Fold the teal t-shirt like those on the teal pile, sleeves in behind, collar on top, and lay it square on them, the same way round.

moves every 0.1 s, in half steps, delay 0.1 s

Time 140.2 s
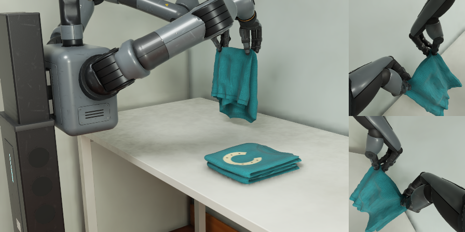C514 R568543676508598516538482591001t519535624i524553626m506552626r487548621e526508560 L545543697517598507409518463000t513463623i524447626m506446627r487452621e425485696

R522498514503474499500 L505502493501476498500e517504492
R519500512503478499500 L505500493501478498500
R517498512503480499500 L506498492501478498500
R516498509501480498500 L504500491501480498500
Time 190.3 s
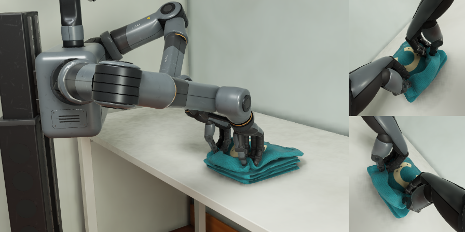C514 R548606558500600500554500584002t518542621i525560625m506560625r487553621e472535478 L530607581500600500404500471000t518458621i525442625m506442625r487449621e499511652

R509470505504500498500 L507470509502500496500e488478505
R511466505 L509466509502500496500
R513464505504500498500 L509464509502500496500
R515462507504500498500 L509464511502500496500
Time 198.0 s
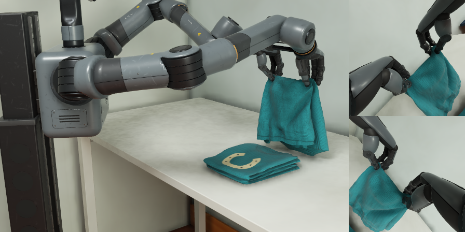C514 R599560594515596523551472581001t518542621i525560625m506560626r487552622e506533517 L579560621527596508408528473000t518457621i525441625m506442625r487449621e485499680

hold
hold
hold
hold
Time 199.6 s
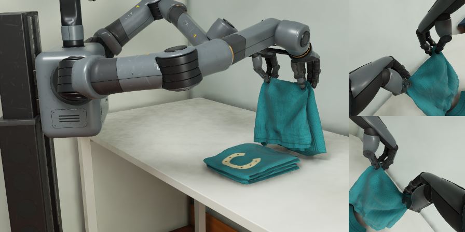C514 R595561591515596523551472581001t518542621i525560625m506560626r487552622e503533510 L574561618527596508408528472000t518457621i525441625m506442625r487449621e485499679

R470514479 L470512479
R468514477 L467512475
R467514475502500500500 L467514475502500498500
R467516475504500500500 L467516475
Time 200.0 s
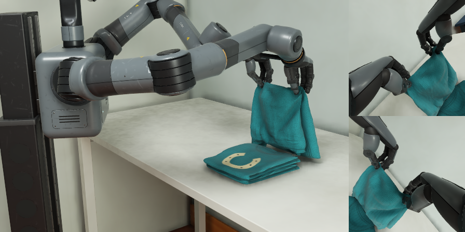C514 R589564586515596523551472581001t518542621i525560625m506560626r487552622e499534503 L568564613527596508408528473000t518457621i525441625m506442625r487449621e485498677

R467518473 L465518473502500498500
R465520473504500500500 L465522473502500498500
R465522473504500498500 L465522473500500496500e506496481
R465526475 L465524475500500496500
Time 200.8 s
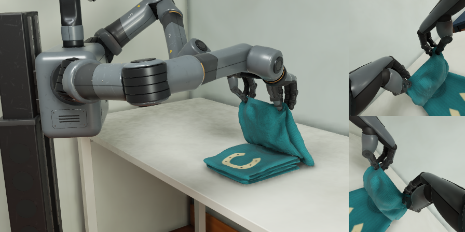C514 R574574575517595527551468580001t518542621i525560625m506560626r487552622e485535487 L554574602531595509409533473000t518457621i525441625m506442625r487449621e488498670

R468536477 L468536477500500496500
R470536477502500500500 L470536477e513508469
R470536477502500500500 L470536477502500498500
R470534477504500498500 L470534477502500498500
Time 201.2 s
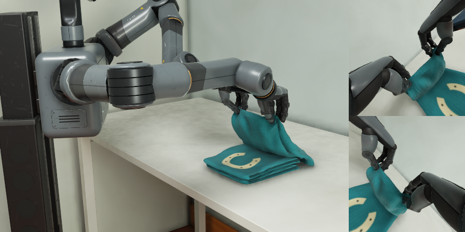C514 R568581570519594529551465579001t518542621i525560625m506560626r487552622e478536482 L547581597533594510410535473000t518457621i525441625m506442625r487449621e492500664

R470532477 L468532477500500496500
R472532479502498500500 L470530477500500496500
R472530481502498500500 L472530479502500498500
R474530480504500498500 L474530480502500498500
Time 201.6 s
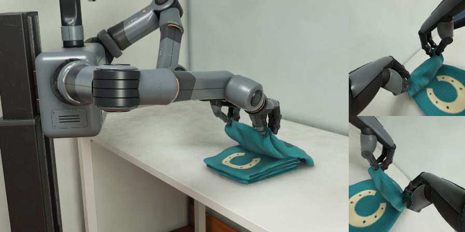C514 R561589565520593531550463578001t518542621i525560625m506560626r487552622e471537478 L540588592536593510411537473000t518457621i525441625m506442625r487449621e495503657

R474528478 L474530480
R474526480502500500500 L474528480500500498500e507514465
R478524482502500498500 L476524482500500496500
R478524484504500498500 L478522484502500496500
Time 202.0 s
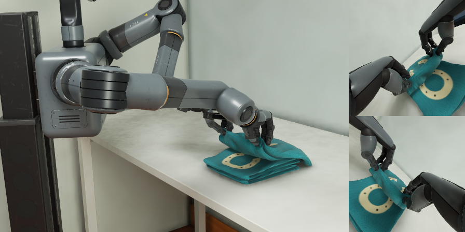C514 R556595561521592533549461578001t518542621i525560625m506560626r487552622e465537475 L535595588537592511412539474000t518457621i525441625m506442625r487449621e497507650

R481522486 L481522486
R483520488 L481520486502500498500
R485518487502500500500 L483518488
R487514489 L487514489500500498500
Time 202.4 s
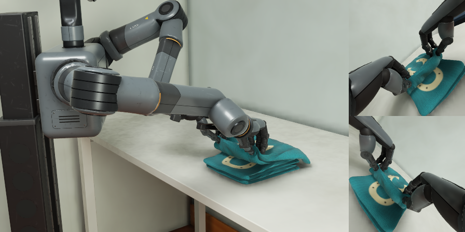C514 R551600558522591535549459577001t518542621i525560625m506560626r487552622e462537474 L531599585540591512413541474000t518457621i525441625m506442625r487449621e498510644

R489512493 L489512493
R494506497 L494508497
hold
hold
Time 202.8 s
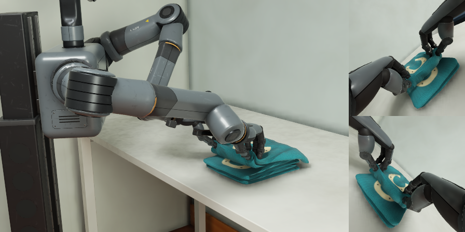C514 R549602556522591536549458576001t518542621i525560625m506560626r487552622e460537473 L529602583540591512413542474000t518457621i525441625m506442625r487449621e499513641

hold
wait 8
R496500498 L496500498
R492500499 L492500497
R488500497 L488500497
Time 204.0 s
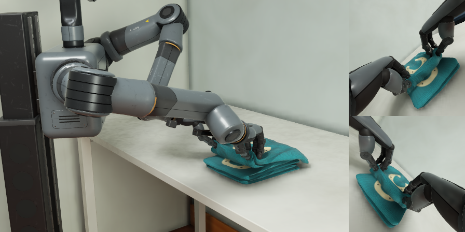C514 R549602556522591535549458576001t518542621i525560625m506560626r487552622e459537473 L528602583540591512413542474000t518457621i525441625m506442625r487449621e499513641

R486500497 L486500497
R484502496 L484502496
R484502496 L483502494
R483502494 L483502494e496500484
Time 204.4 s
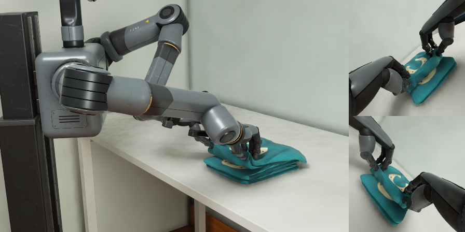C514 R546602555522591535549458576001t518542621i525560625m506560626r487552622e457536473 L526602582540591512413542474000t518457621i525441625m506442625r487449621e499513640

R483502494 L483502494
R485502493 L483502494
R487502493 L485504493
R489502495 L489504493
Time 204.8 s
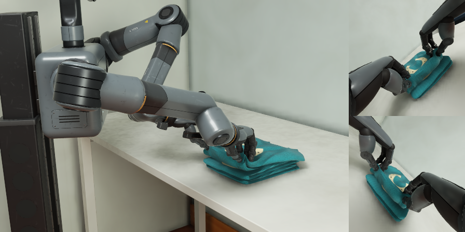C514 R543603554522591535549458576001t518542621i525560625m506560626r487552622e454534472 L522603581541591512413542474000t518457621i525441625m506442625r487449621e499513637

R491502495 L493502495
L496500496
hold
hold
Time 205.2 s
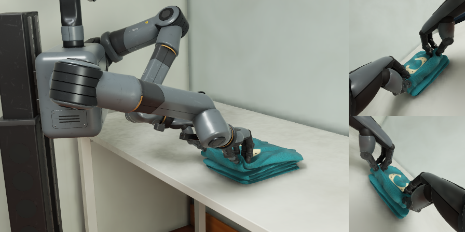C514 R541603553522591535549458576001t518542621i525560625m506560626r487552622e453533472 L520603580541591512413542474000t518457621i525441625m506442625r487449621e499514636

hold
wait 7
L500502500
hold
hold
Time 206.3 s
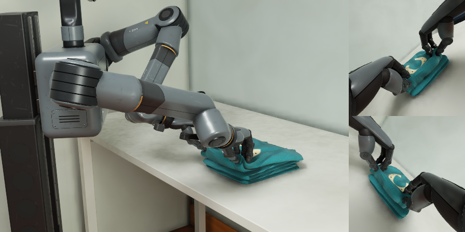C514 R541603553522591535549458576001t518542621i525560625m506560626r487552622e453533472 L520604580540591512413542474000t518457621i525441625m506442625r487449621e499514636

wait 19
R500498498 L498498500
R498498496498500500500t503522490i498481492m500488495r500502500 L496498500498500504500t503478489i498519492m500510495r500498500
R498500496496500502500t500505499i499492497m500496498r499506500 L494498499t500496498i499507497m500503498r499493501
R498500498496500502500t499493502i500499499m500499499r499508499 L494500499498500504500t499507502i500500499m500500499r499492500
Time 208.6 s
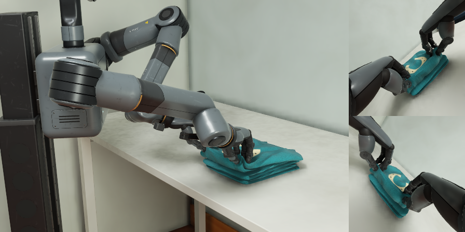C514 R541603552522591535549459577002t518542621i525560625m506560626r487553622e453533472 L520603579539591511412541474000t518457621i525441625m506442625r487448621e499514636

R498500496496500502500t499487502i500504499m500504498r499510500 L496500498498500504500t499514502i501494499m500494499r499489500
R497500494496500502500t499492501i500501499m500501498r500504500 L496500500499500506500t499511502i500497500m500497500r500496500
R498498496496500502500t500489501i501506500m500506500r499506500 L496500500t499512501i501493501m500493501r499493500
R496498498496500502500t500497500i500503500m500503500r500503500 L496500498498500504500t500504500i500497500m500497500r500497500
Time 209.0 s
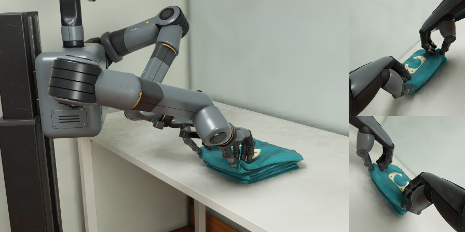C514 R540603551520593532550462578014t517531623i525561624m506562624r486562621e452532472 L519603579536593511411537474015t517469624i525438624m506438624r486438621e499514637

R496500496494500503500t500494500i501508500m500507500r499508500 L496500498498500504500t500506500i501493500m500493500r499492500
R498498496t500499500i500502500m500502500r500503500 L496496498498500504500t501500500i500498500m500498500r500498500
R500482498498500502500t500494500i501507500m500506500r499507500 L496482500t500505500i501494500m500494500r499494500
R498466500t500498500i500502500m500502500r500502500 L498466500t500502500i500498500m500498500r500498500
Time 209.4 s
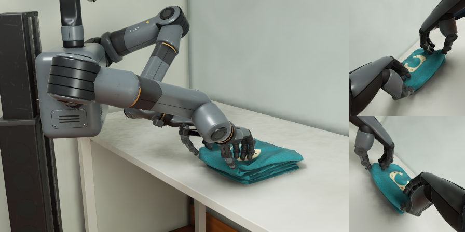C514 R540603550519594529550465579026t517526624i525568624m506568624r486568621e452531472 L518603579533594510410535473026t517474624i525432625m506432624r486432621e499514638

R498454500t500494500i501506500m500507500r499506500 L500454500t500507500i501494500m500493500r499493500e489470515
R500452500t500498500i500502500m500502500r500501500 L500452502t500502500i500498500m500498500r500498500
R502462500t500495500i500505500m500505500r500505500 L503458508t500506500i501495500m500495500r500494500
R504474496t500498500i500502500m500502500r500502500 L505470514t500502500i500498500m500499500r500498500
